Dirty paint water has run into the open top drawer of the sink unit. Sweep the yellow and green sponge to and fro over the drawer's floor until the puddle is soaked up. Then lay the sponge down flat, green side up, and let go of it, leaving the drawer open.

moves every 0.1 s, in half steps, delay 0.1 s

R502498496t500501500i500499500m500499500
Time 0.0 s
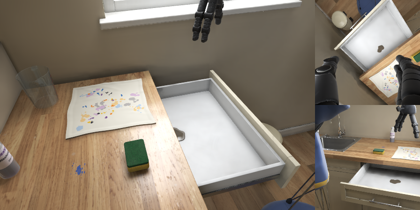C539 R544560434499600500448500414152t500408677i515590678m485590678e631445493

R495502487501496503500t500509500i500491500m500491500
R486510472500492504500t500512500i500488500m500488500
R473520452501486507500t500511499i500489499m500489499
R464528437502482510500t500508499i500490499m500490499
R457532423502480512500t500507500i500496500m500496500e447516467
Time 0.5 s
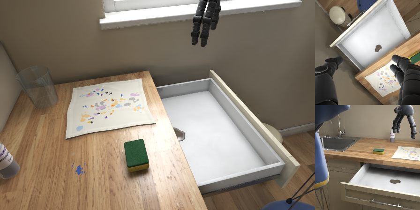C539 R540563427496600501455499411133t500421677i515577678m485577678e628447491

R452536414502480512500t500502500i500499500m500499500e441518460
R448540413502480512500t500504502i500493501m500493501e438522456
R446542412501478513500t500499500i500498500m500498500e436528456
R446540412501478513500t500504501i500496501m500496501e439528455
R448538413501480513500t500517501i500487501m500487501e441530455
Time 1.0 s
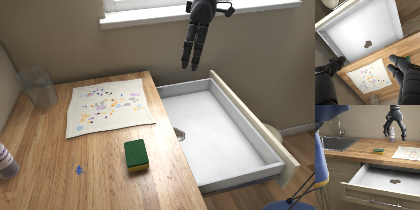C539 R526573406486599501472497404122t500426677i515570678m485570678e611451479

R449540411501480513500t500503500i500497500m500497500e440532451
R446540412501478513500t500509500i500494500m500494500e443532450
R446542412501478513500t500491498i500509499m500509499e446534449
R446542412502478516500e447536447
R446544412502478516500i500507499m500507499e447540445
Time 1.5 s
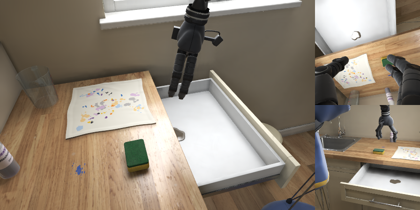C539 R511584384477597498491496400112t500432677i515567679m485567679e596458464

R445544416501480513500e450542444
R446548418501480513500e452546445
R445552420501478513500e454548446
R446552427501478513500e458548450
R451552436501480513500e464548457
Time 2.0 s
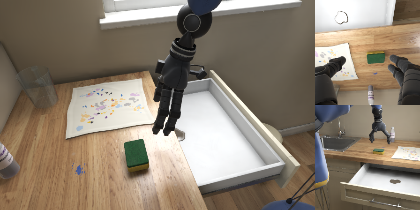C539 R496597363468594495511498401121t500427676i515571678m485571678e583468448

R459546448501482513500e471544466
R467538460500484511500
R478524475501490509500
R491510490
hold
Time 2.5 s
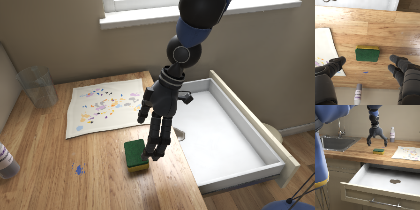C539 R487608352461592491524500403121t500427676i515571678m485571678e576477438

hold
hold
R501498498
hold
R502496496
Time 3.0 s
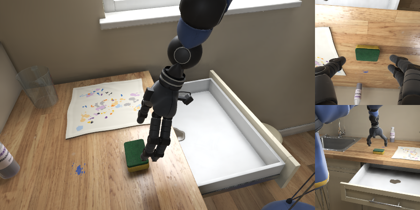C539 R487608352460591491524500403121t500427676i515571678m485571678e575477438

R502496496500498500500
hold
hold
R495512496t500503500i500499500m500499500
R488528493t500502500i500498500m500498500
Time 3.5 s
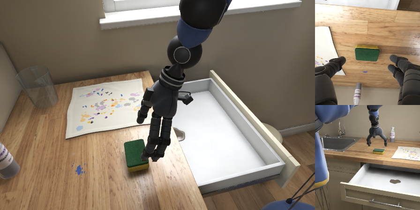C539 R487607352461591490524500403121t500427676i515571678m485571678e575477438

R480550491
R474560489e479552478
R478552491e483544480
R486538492e488538488
R492524494e492536499
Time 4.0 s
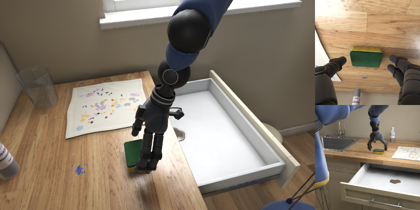C539 R481620350461592490524500403118t500429676i515570678m485570678e571486434

R494518498e494536504
R496508498
hold
hold
R503498499
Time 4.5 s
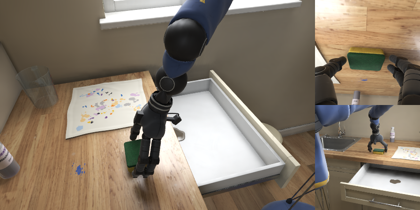C539 R480624349461591490524500403118t500429676i515570678m485570678e570492434

hold
hold
hold
R502498501
hold
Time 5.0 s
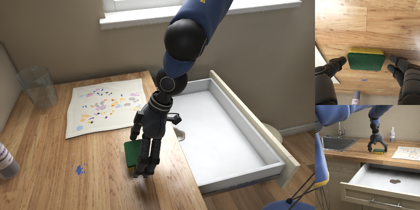C539 R480624349461591490524500403118t500429676i515570678m485570678e570492434

hold
hold
Rt500519501i500481501m500481501
hold
Rt500517500i500483500m500483500
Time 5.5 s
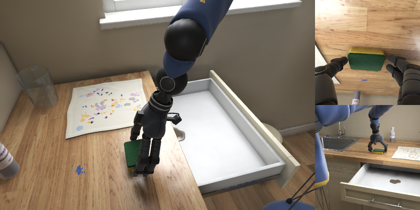C539 R480624350461591490524500403100t500438677i515561679m485561679e570492434

Rt500509499i500492499m500492499
Rt500506499
R503498499t500504500
hold
hold
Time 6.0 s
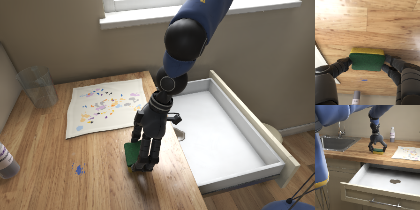C539 R480624350461591490524500403081t500447677i515551678m485551678e570492434

hold
R514478504
R527458509
R539442521
R547442527
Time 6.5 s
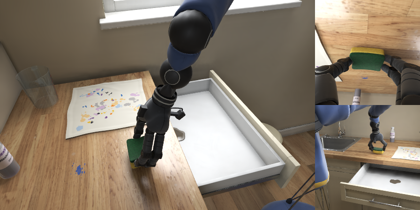C539 R483619351460591490524500403081t500448677i515551678m485550678e572489437

R533462519e518470529
R515484506
hold
R499500497
hold
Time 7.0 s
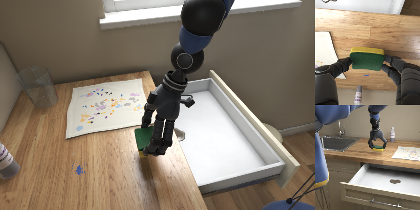C539 R489612354460591490525500403080t500448677i515551678m485550678e575482443

hold
hold
R502496496
hold
hold
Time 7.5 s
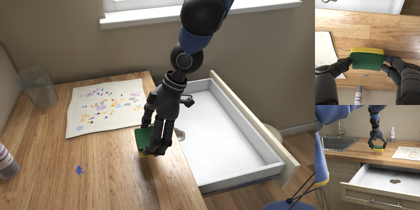C539 R489612354461591490525500403080t500448677i515551678m485550678e575482442

hold
Re499490491
Re500468474
Re504446460
Re504444454
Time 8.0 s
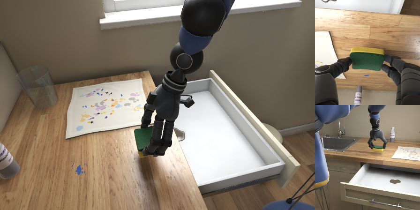C539 R489612354461591490524500403080t500448677i515551678m485550678e575478440

Re506444450
Re507448449
Re506450444
R500496500e506454444
Re507456442
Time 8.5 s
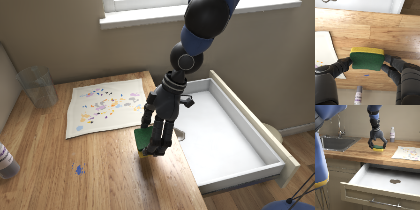C539 R489612354461591490524500403080t500448677i515551678m485550678e577463426

Re508462440
R503496499e509466443
R503496499e505482463
Re500496489
hold
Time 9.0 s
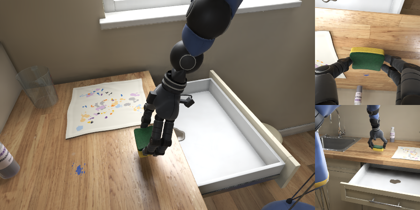C539 R489612354461591490524500403080t500448677i515551678m485550678e579453411

hold
hold
hold
R526494522e503508554
R549492549e510516609
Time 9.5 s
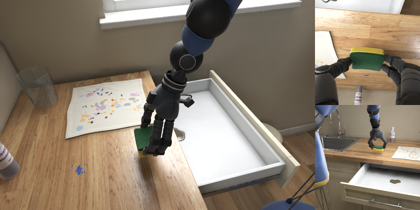C539 R489612354461591490525500403080t500448677i515551678m485550678e579453411

R567492572e521514629
R574494581e531498607
R580494584e537482587
R580496584e540478580
R578504583e540486580
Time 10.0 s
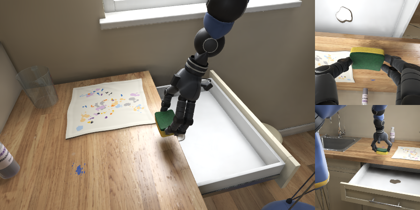C539 R507611374460591490525500403080t500448677i515551678m485550678e586452437

R571516589e538500584
R556534589e531544615
R541554587e528598649
R522572577e526636654
R504578562e524650632
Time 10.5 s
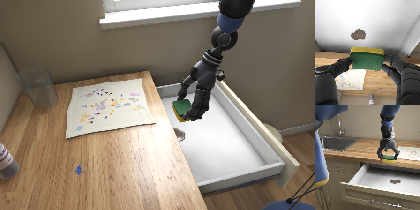C539 R522619397460591490525500403080t500448677i515551678m485550678e596458465

R494570545e523646605
R492556529e521626578
R494532515e514580545
hold
R501498498
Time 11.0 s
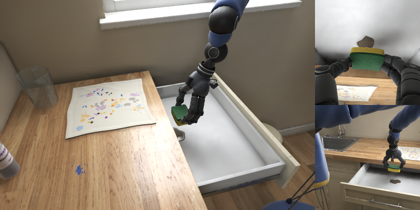C539 R520634407461591490525500403080t500448677i515551678m485550678e601490489

hold
hold
R496522498
R494548499
R493572501e486560498
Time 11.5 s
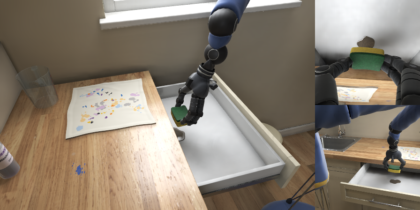C539 R520639407461591490525500403080t500448677i515551678m485550678e600495489

R491582501
R491582501e497596512
R494576499e506602518
R496560500e504578510
R495542496e494546498
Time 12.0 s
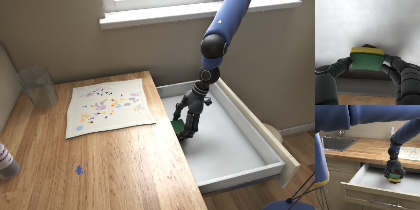C539 R518658408461592490525500403080t500448677i515551678m485550678e599512490

R499522467e482526481
R497504436e469518465
R488500415e455514446
R475502420499502502500e458520450
R452496456497500512500e482520477
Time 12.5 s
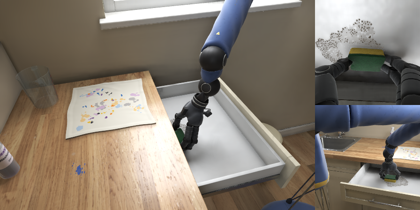C539 R516662396460591491524501403081t500447677i515551678m485550678e593519483

R435498500493500521500e511528515
R437498551494500525500e535524545
R452498582494500525500e563544572
R465498598e575548584
R481498601498500504500
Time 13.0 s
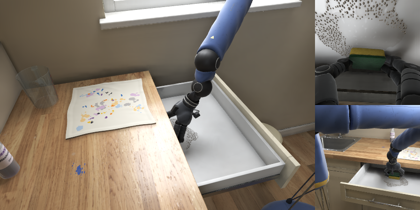C539 R501662403446583487524500403080t500448677i515551678m485550678e596524487

R506496603503500488500
R534498588506500476500e522466525
R554498536506500475500e502466505
R558498477506500481500e482476486
R549500421505500489500
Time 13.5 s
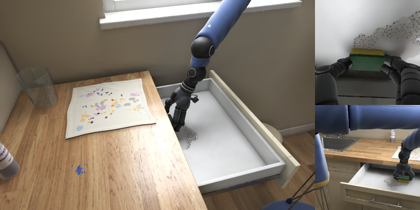C539 R507662421457590489524499403080t500448677i515551678m485550678e605522497

R536498394
R534500384e453514447
R536500389e456512451
R545500415e472512469
R550500454e493510491
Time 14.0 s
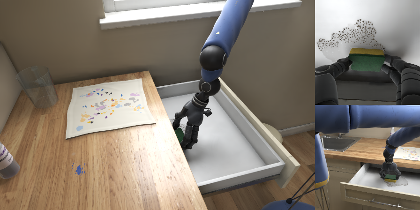C539 R517662396460591490524501403080t500448677i515551678m485550678e595523486

R536498517e522502525
R518500571e545494554
R496498602e557490565
R479498611e555488560
R466498610e544490549
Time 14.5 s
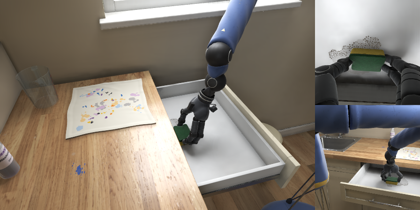C539 R522662408460591490524500403080t500448677i515551678m485550678e601522493

R466498601e541494541
R493496573e536494537
R528498540
R559498484
R569500440e499510502
